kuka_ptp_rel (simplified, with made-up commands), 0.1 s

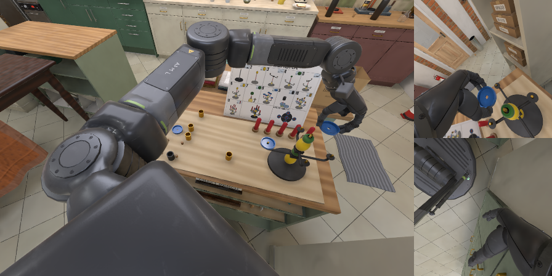R joints -32 12 0 117 1 -108 0, 39 -296 735, -86 -17 -48, 50 -9 -86, 96, tips 15 -12 123, 24 105 124, 6 106 125, -10 40 66, -21 39 60. L joints 97 20 -96 73 107 -53 -17, 552 -11 1088, -1 0 -100, -42 91 0, 49, tips 15 -14 124, 24 -78 126, 6 -77 125, -10 -43 56, -22 -42 51. Torso joints 372. Base. Head 44 53. Camera 45 51 1456, 43 42 -80, 69 -72 0

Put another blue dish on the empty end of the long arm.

L: PTP_REL {A1 -1.51, A2 -3.13, A3 -0.32, A4 -3.72, A5 -1.10, A6 0.88, A7 0.70}
L: GRIP(33.4)
